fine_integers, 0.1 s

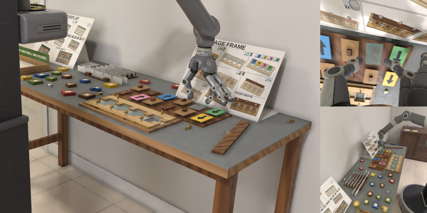R 667 -319 60, -1 0 -100, -6 -100 0, 58, tips 0 -42 176, 30 124 157, 0 39 178, -30 125 157. Base. Camera -802 -980 539, 82 47 -32, 51 -86 6
66660,-31898,6011,-31358,999,136,5794,0,-4184,17570,3034,12438,15694,0,3940,17781,-3034,12471,15686,0,0,0

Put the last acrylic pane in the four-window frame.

67001,-32093,5332,-31355,1643,0,5856,0,-4220,17573,3034,12442,15689,0,3968,17784,-3034,12502,15634,1,0,0
